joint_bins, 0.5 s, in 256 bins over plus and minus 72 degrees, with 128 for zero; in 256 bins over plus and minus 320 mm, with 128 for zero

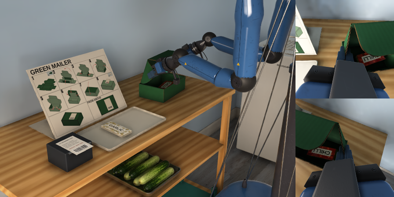R joints -11 0 102 16 -52 -32, 586 -63 135, 70 37 -61, 56 -81 16, 6. L joints -5 -10 111 0 -47 -6, 551 178 133, 81 -6 -59, -14 -99 -9, 6. Torso joints 738. Base. Camera -524 1486 731, 59 -70 -39, -77 -64 0

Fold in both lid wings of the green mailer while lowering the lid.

101 128 126 60 129 232 0 108 131 124 82 120 198 0 128 128 128 128
